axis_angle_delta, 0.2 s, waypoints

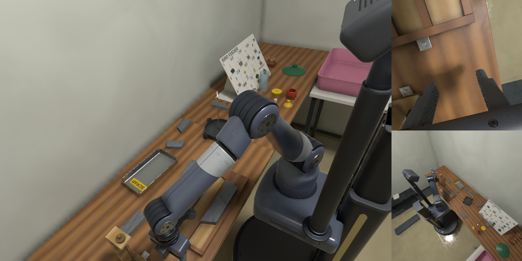R 279 482 94, 0 0 -100, -100 -1 0, 54. Base. Camera -21 684 866, 47 -60 -64, -83 -55 -10

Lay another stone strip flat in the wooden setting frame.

position: 1.9 -4.3 -0.2; rotation: 0.41 -0.80 -0.44 0.1
base: 0.0 0.0 0.0
